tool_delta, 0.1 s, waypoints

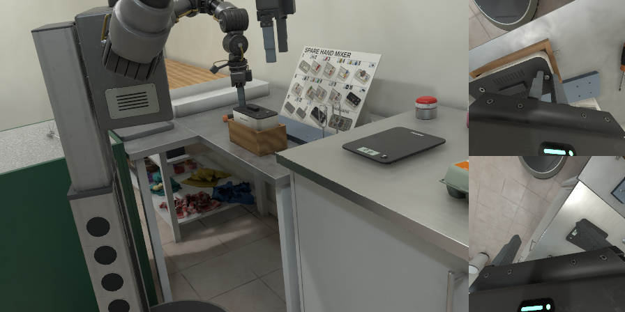R 75 169 1037, 0 100 0, 30 0 95, 110. L -22 429 1620, 0 100 0, 10 0 100, 16. Base. Camera 568, -4 36 93, 99 12 0

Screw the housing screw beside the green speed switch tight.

R500500500 L500500500500500492493 B500500499
